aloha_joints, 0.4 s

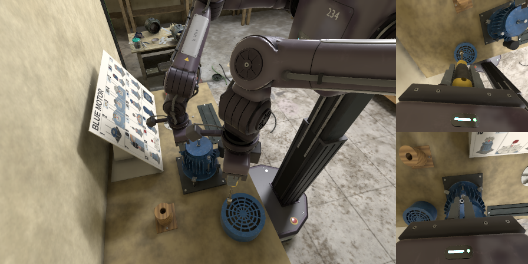R joints 94 1 -122 67 -61 15 -20, 538 -1 211, 0 0 -100, -2 -100 0, 9. L joints 131 49 -131 113 -72 21 124, 448 248 386, -1 -1 -100, -42 -91 1, 32. Torso joints 911. Base. Camera 577 473 821, -14 -65 -75, -97 25 -3
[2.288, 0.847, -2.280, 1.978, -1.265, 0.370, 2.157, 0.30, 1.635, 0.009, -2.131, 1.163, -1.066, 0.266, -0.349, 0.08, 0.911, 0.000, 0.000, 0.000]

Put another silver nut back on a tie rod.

[2.289, 0.847, -2.279, 1.978, -1.265, 0.371, 2.157, 0.00, 1.634, 0.017, -2.132, 1.169, -1.063, 0.262, -0.350, 0.00, 0.911, 0.000, 0.000, 0.000]
